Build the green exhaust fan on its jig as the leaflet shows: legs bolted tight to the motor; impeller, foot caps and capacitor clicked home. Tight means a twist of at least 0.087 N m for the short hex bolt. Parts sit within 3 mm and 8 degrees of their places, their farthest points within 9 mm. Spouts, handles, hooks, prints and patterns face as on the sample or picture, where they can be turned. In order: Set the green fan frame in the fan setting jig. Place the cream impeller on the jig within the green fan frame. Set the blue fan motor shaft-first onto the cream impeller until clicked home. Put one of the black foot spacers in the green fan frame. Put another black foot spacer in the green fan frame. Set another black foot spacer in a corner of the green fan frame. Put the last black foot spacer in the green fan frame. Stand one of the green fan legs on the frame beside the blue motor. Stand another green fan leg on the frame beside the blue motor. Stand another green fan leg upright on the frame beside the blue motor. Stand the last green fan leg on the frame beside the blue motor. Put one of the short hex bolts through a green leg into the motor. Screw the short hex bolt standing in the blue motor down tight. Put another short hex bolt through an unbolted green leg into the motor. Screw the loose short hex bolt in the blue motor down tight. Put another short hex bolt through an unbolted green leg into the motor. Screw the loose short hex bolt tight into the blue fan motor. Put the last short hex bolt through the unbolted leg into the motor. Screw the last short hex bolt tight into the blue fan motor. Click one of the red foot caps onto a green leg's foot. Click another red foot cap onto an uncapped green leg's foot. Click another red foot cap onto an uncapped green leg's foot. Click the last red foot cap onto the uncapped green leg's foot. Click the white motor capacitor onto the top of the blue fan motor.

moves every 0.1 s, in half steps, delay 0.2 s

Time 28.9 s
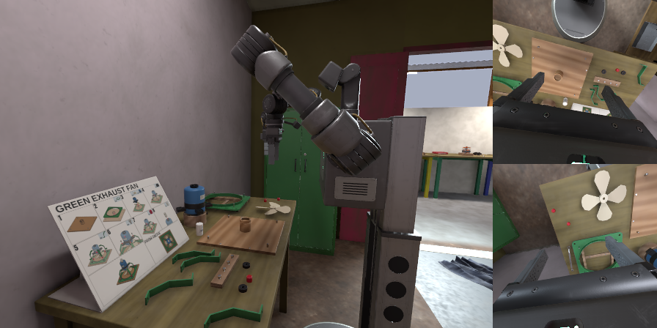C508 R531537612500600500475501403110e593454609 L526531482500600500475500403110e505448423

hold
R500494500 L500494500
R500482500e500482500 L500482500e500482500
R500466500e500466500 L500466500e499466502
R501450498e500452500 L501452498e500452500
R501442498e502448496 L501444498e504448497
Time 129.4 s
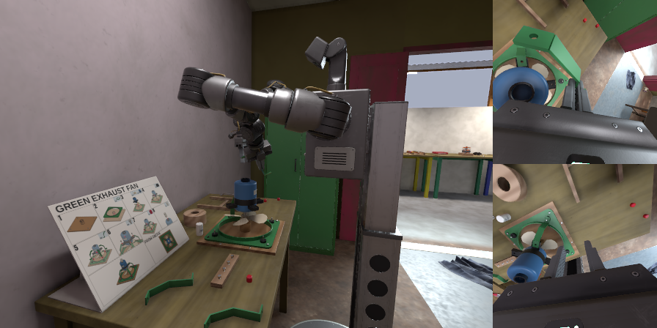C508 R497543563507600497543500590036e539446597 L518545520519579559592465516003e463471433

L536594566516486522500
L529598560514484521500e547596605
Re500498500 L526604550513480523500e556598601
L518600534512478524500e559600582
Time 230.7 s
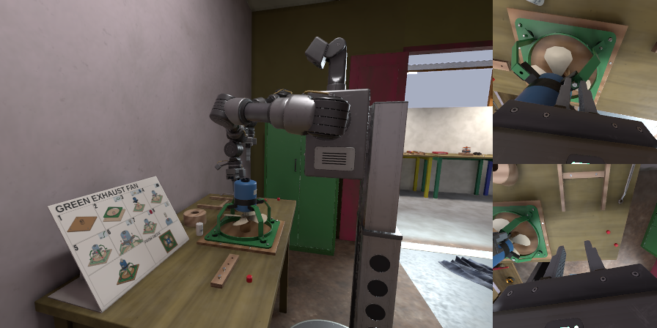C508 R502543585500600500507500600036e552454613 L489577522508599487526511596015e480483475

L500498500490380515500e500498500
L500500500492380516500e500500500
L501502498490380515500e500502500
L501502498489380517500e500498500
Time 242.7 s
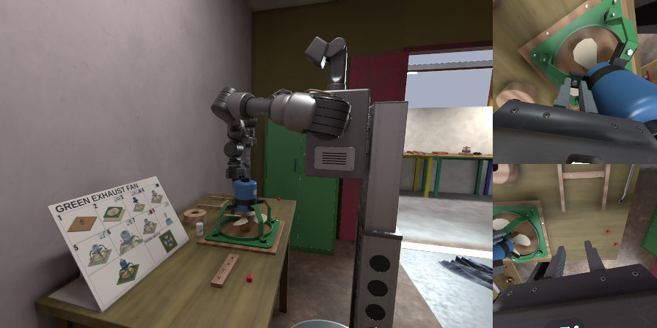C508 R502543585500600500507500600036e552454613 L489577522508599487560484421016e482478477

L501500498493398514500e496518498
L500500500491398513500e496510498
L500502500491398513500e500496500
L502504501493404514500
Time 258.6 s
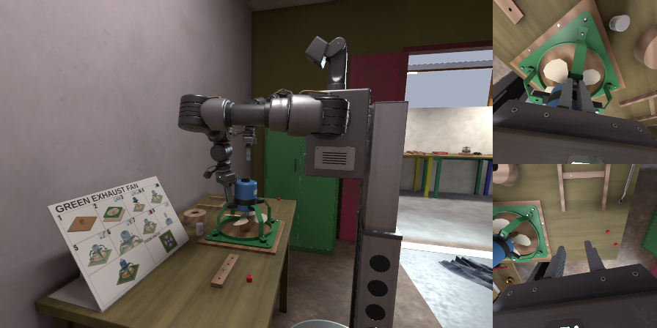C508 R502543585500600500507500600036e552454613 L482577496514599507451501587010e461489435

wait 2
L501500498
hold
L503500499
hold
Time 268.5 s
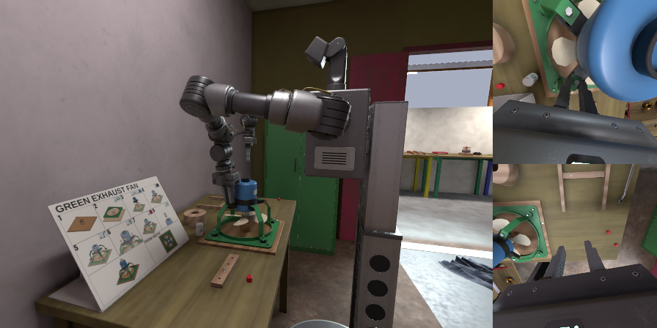C508 R502543585500600500507500600036e552454613 L482577496514599507588491454016e464476439

L500500500481380493500
L500500500483380493500
L502500501483380493500
L500500500484380492500e498520495
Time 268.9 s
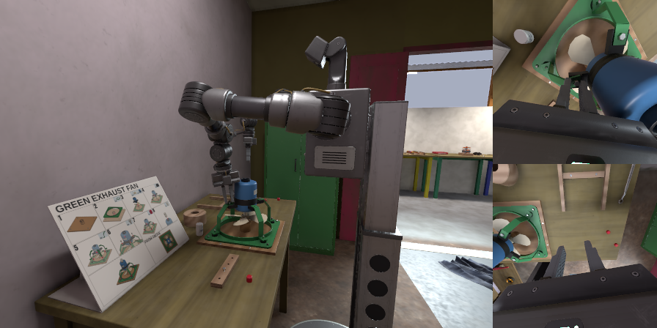C508 R502543585500600500507500600036e552454613 L481577496514599506595485526016e463480437

L501500498484380492500
L501500498484382492500
L502500501482382491500
L500500500482380491500e497518496
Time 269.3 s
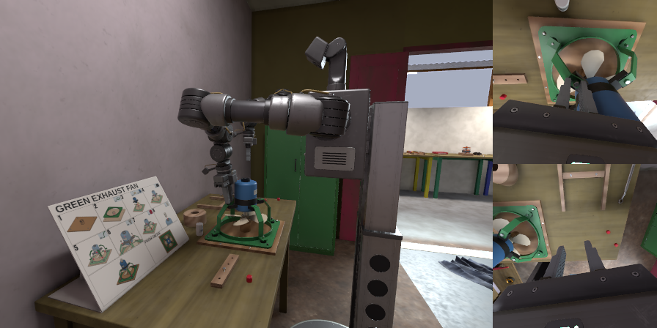C508 R502543585500600500507500600036e552454613 L482577496514599507535489593016e462485436

L500500500481380493500
L500500500483378493500e500500500
L500500500483380493500e501494503
L500500500484380492500
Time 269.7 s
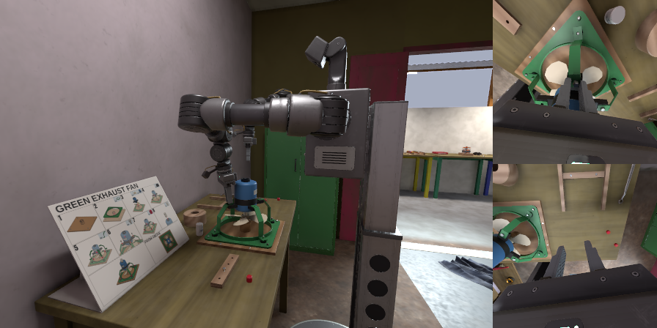C508 R502543585500600500507500600036e552454613 L482577496514599507464499593016e461489435

L500500500482380491500e498500499
L501500498482380491500e498496499
L500500500481378493500
L500500500483380493500e498500499
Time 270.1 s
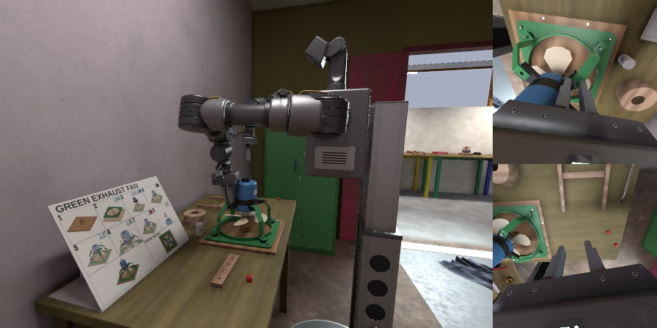C508 R502543585500600500507500600036e552454613 L482577496514599507404512526016e461489435

L500504500484380492500e498496499
L500502500484382492500
L500500500484388492492
L501502498489428494500
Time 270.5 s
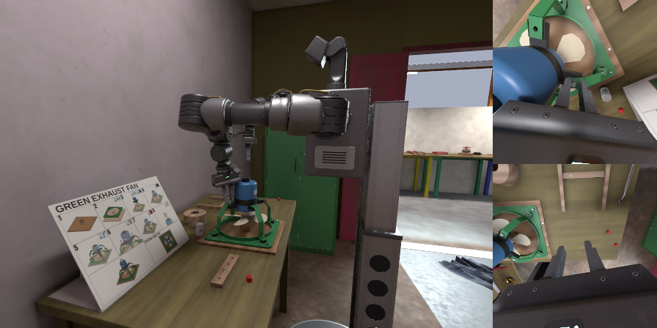C508 R502543585500600500507500600036e552454613 L482577496514599507417515446016e461489435

hold
hold
hold
hold
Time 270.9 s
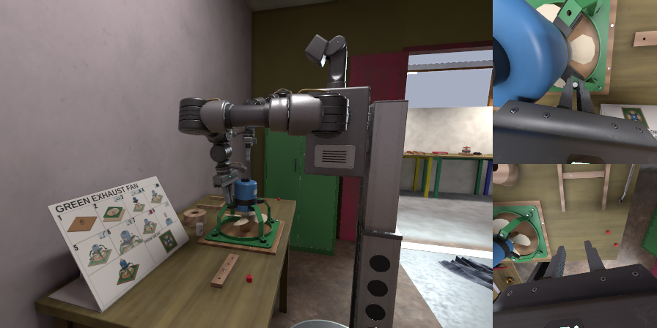C508 R502543585500600500507500600036e552454614 L482577496514599506447513416009e461491435

hold
L500500500507548504500
L500500500514594507500
L502500501516618508500
L502500501516618508500e501474507
L500500500516620508500
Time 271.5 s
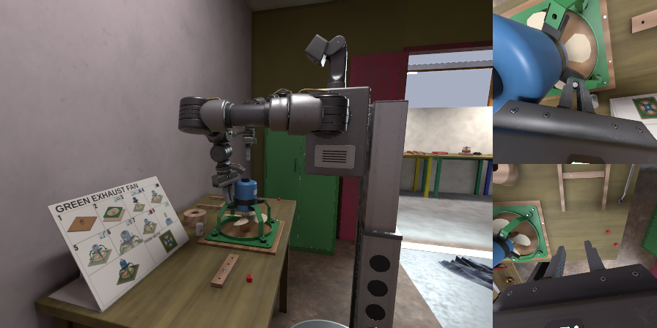C508 R502543585500600500507500600036e552454614 L482577496514599507424515436009e461490435

L500500500517620507500
L500500500517620507500
L500500500518620509500e504474509
L500500500518620509500
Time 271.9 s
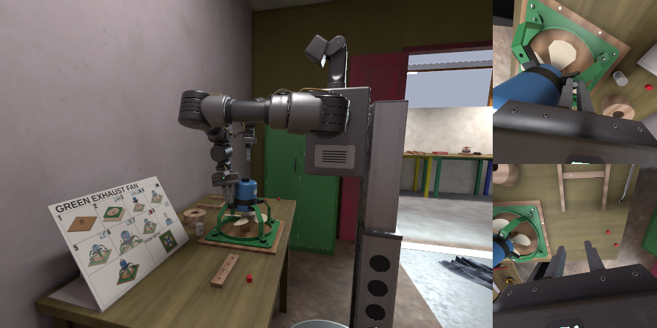C508 R502543585500600500507500600036e552454613 L482577496514599506402513513009e462486436

L502500501516620508500
L502500501517618507500
L500500500517618507500e503474506
L500500500516620508500
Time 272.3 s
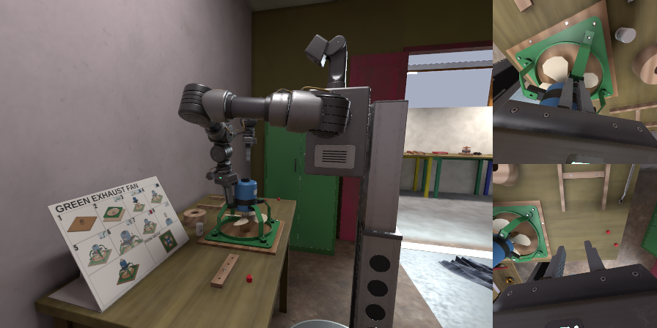C508 R502543585500600500507500600036e552454614 L482577496514599506444502583009e462481437

L500500500518620509500
L502500501516618508500
L500500500517618507500e508474511
L500500500517620507500
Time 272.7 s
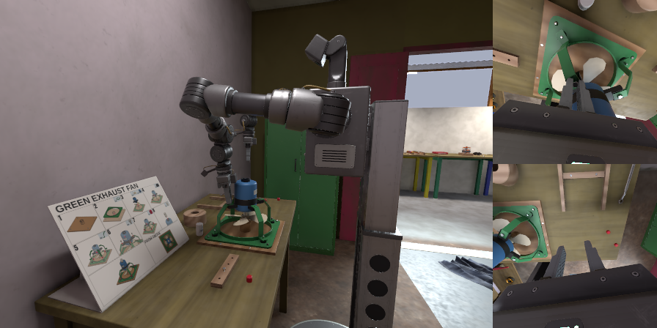C508 R502543585500600500507500600036e552453614 L482577496514599506512492599009e463477440

L501500498519622507500
L502500501518620509500
L500500500518618509500
L500500500516618508500e501496503
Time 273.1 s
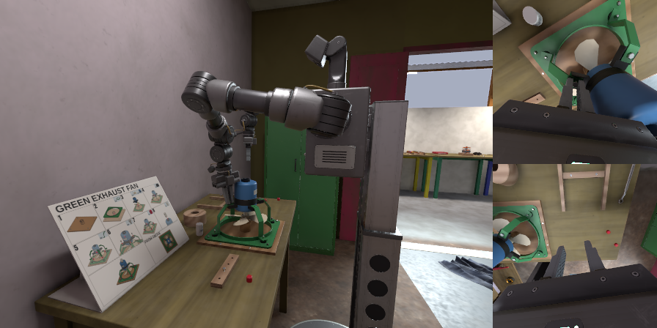C508 R502543585500600500507500600036e552454613 L482577496514599506587485547009e465472442

L500500500517618507500
L500500500517620507500e498504499
L498500499516620508500
L500500500518620509500e500500500
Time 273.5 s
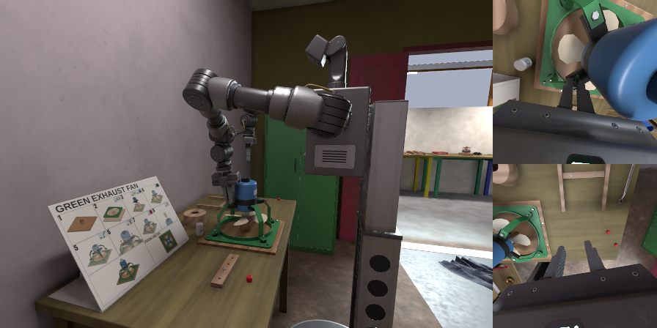C508 R502543585500600500507500600036e552454614 L482577496514599507594489468009e466470443

L500500500516618508500e499500497
L500500500517620507500
L500500500514604507507
L500498500504528502500
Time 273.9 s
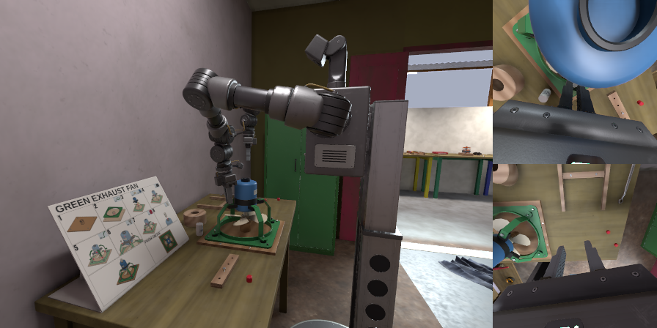C508 R502543585500600500507500600036e552454614 L482577496514599507540501408009e466470443

L500498500493442496500
L500498500486392493500
L499498497484382492500
L499498497482380491500e494518490
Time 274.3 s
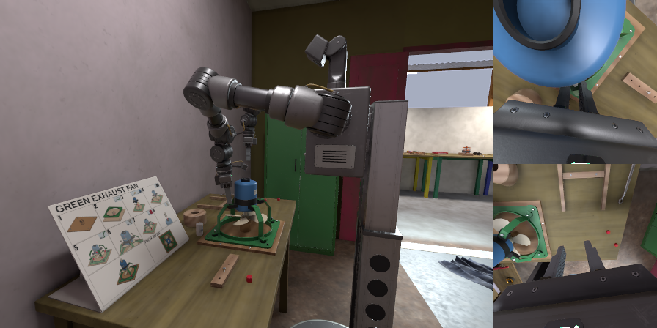C508 R502543585500600500507500600036e552454613 L482577496514599506517504402016e466470443

L500500500481380493500
L502500501483380493500
L502500501483380493500
L500500500484380492500
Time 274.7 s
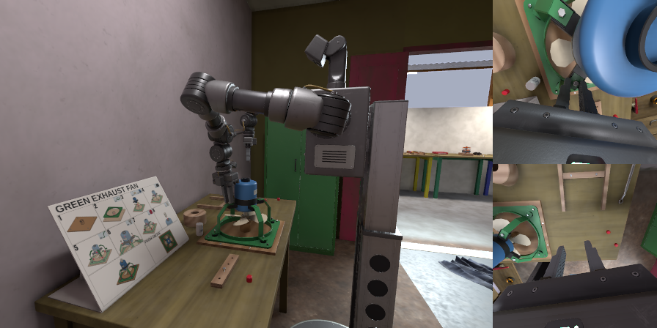C508 R502543585500600500507500600036e552454614 L481577496514599506583492445016e464474440

L499500497484380492500e497520494
L499500497484380492500
L502500501482380491500
L502500501482380491500
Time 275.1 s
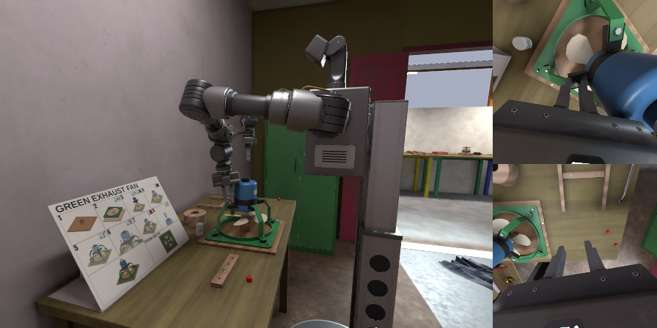C508 R502543585500600500507500600036e552454614 L482577496514599507596485525016e463479438

L500500500481378493500
L498500499483380493500e498520495
L500500500483380493500
L500500500483380493500
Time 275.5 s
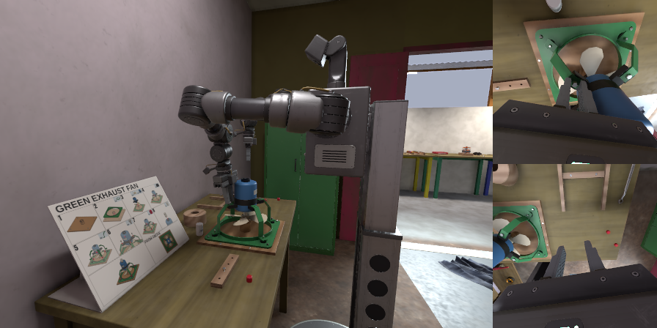C508 R502543585500600500507500600036e552454614 L482577496514599506544488589016e462484436

L502500501484380492500
L502500501484382492500e500518496
L500500500482382491500e499500502
Re500498500 L501500498482380491500e501494503
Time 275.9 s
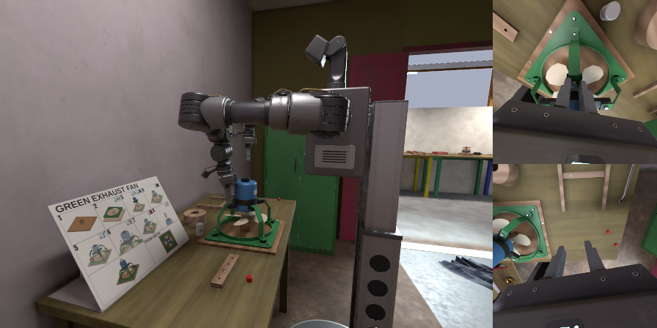C508 R502543585500600500507500600036e552454614 L482577496513599507463499593016e461488435

L501500498484380492500
L500500500483380493500e498510499
Re500500500 L500502500481380493500e501498503
L500502500484380492500
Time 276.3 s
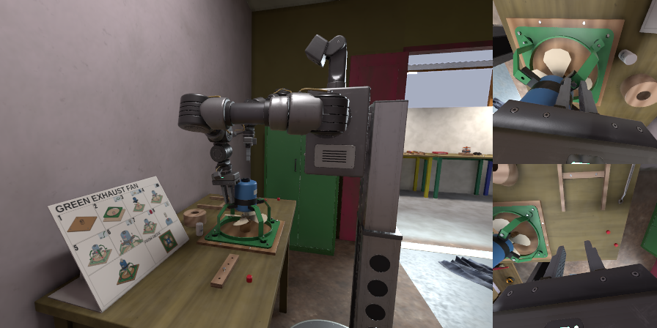C508 R502543585500600500507500600036e552453613 L482577496514599507411509545016e461489435

L502502501484380492500e500512496
L500500500484380492500
L500500500484388492492e499496502
L501500498489428494500
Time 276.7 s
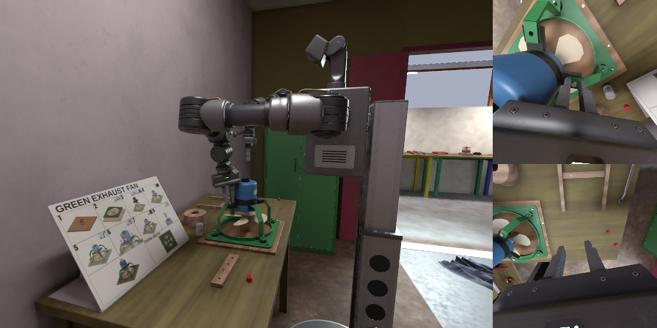C508 R502543585500600500507500600036e552454613 L482577496514599507408515464016e461491435

hold
hold
hold
hold
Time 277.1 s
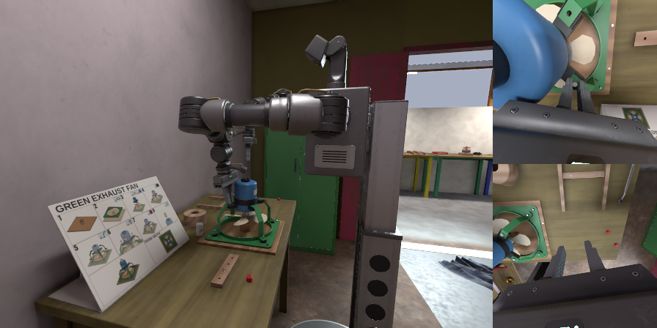C508 R502543585500600500507500600036e552454613 L482577496514599506447513416010e461490435

hold
hold
L500500500507546504500e499484502
L500500500512592506500
L500500500516618508500
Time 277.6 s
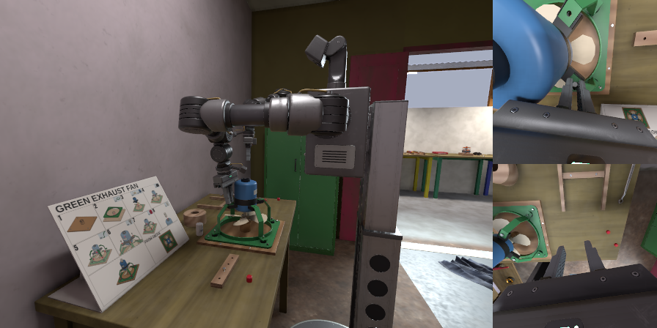C508 R502543585500600500507500600036e552454613 L482577496514599506447513416010e461490435

L498500499517620507500
L499500497517620507500e503476506
L499500497517618507500
L498500499518620509500
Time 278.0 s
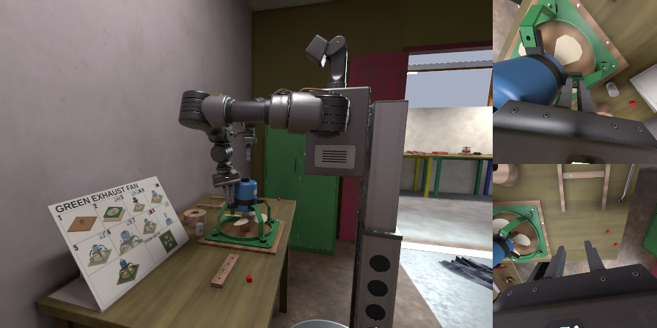C508 R502543585500600500507500600036e552454613 L482578496514599506403515482010e462486436

L498500499518620509500e503476506
L496500498516620508500
L496500498516620508500
L496500498516618508500e507474513
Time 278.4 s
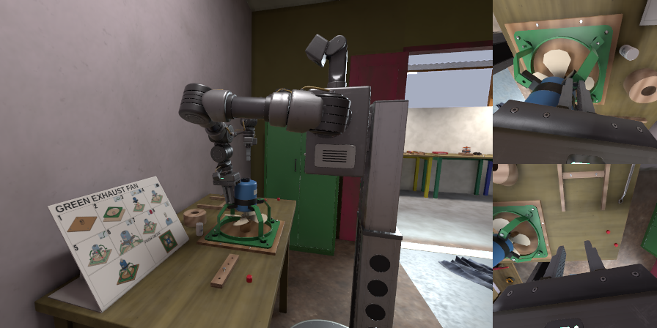C508 R502543585500600500507500600036e552453613 L482578496514599507415508552010e462482437

L496500498518618509500
L498500499518620509500
L498500499518620509500e509472514
L500500500518622509500
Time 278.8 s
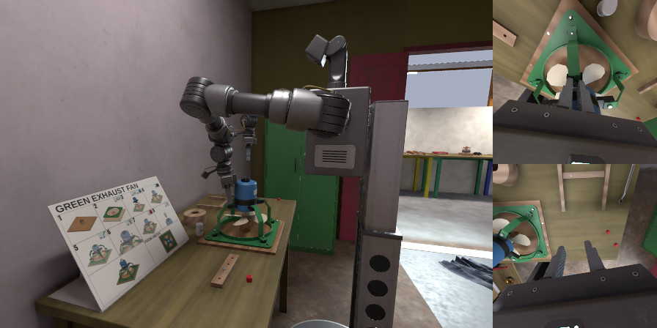C508 R502543585500600500507500600036e552454613 L482578496514599506481496598010e463477439

L500500500518622509500
L500500500516618508500
L499500497516620508500
L499500497517620507500e502492501
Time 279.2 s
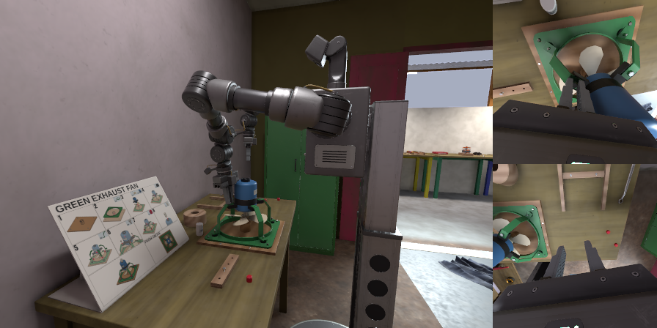C508 R502543585500600500507500600036e552454613 L482578496514599506567486572009e465472442

L499500497517618507500
L498500499519620507500e497506496
L498500499518620509500
L498500499518620509500e497506496
